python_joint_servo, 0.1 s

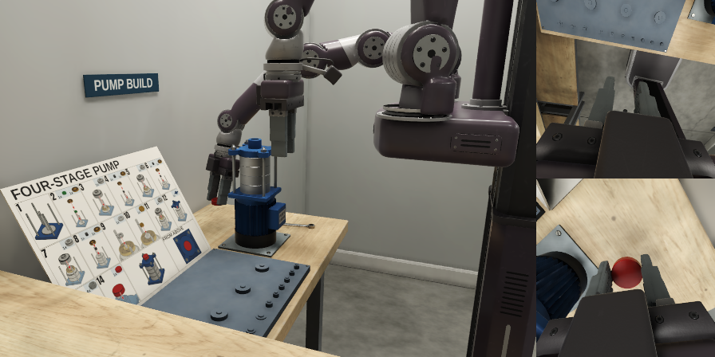R joints -17 81 7 47 18 37 -63, 597 15 815, 11 22 -97, 92 -40 1, 40. L joints 27 -7 34 126 1 28 -24, 274 295 1036, -1 -1 -100, 5 -100 1, 30. Torso joints 779. Base. Camera -24 996 1180, 41 -88 -26, -91 -42 0
right.servo_j([-0.292, 1.416, 0.122, 0.812, 0.308, 0.640, -1.103])
right.gripper.move(0.040)
left.servo_j([0.466, -0.118, 0.594, 2.195, 0.010, 0.480, -0.427])
left.gripper.move(0.030)
torso.move(0.779)
base.move(0.000, 0.000, 0.000)

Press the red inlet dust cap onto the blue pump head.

right.servo_j([-0.293, 1.285, 0.142, 0.905, 0.299, 0.665, -1.093])
right.gripper.move(0.035)
